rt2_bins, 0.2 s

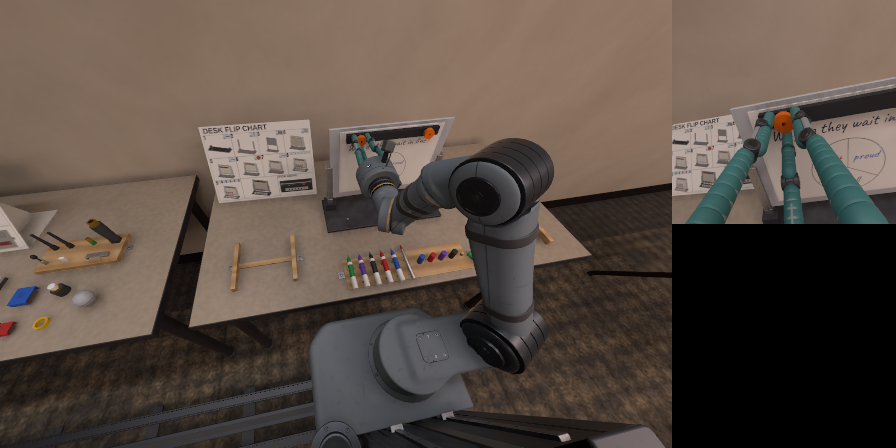R 611 -27 333, 100 1 0, 1 -85 52, 30. Base. Camera 15 156 734, 60 -11 -79, -17 -98 0

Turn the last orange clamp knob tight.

0 127 128 128 152 128 126 255 128 128 128
